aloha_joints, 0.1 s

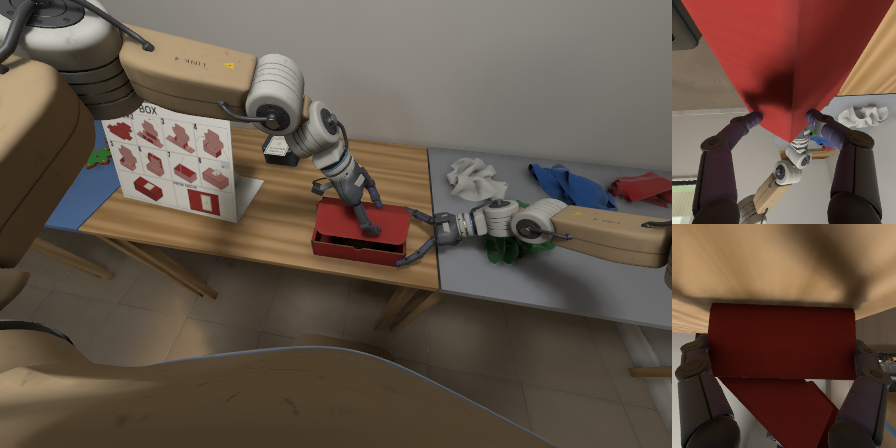R joints 75 32 -118 69 -7 41 -34, 446 -103 842, -1 85 -53, -100 -1 0, 126, tips 0 -86 138, 0 83 140. L joints 104 13 -111 95 -36 13 -1, 405 -27 970, 2 -56 -83, 100 1 2, 50, tips 0 34 146, 0 -33 147. Torso joints 512. Base. Head 10 55. Camera 93 11 1370, 56 10 -82, 17 -99 0
[1.821, 0.231, -1.939, 1.653, -0.636, 0.227, -0.019, 0.40, 0.000, 0.034, 0.146, 0.000, -0.033, 0.147, 1.311, 0.562, -2.053, 1.206, -0.114, 0.708, -0.585, 1.00, 0.000, -0.086, 0.138, 0.000, 0.083, 0.140, 0.512, 0.000, 0.000, 0.000, 0.173, 0.959]

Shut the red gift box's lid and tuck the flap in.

[1.809, 0.247, -1.971, 1.827, -0.599, -0.080, -0.050, 0.39, 0.000, 0.034, 0.146, 0.000, -0.032, 0.147, 1.310, 0.560, -2.053, 1.204, -0.113, 0.706, -0.585, 1.00, 0.000, -0.069, 0.146, 0.000, 0.055, 0.150, 0.512, 0.000, 0.000, 0.000, 0.172, 0.958]
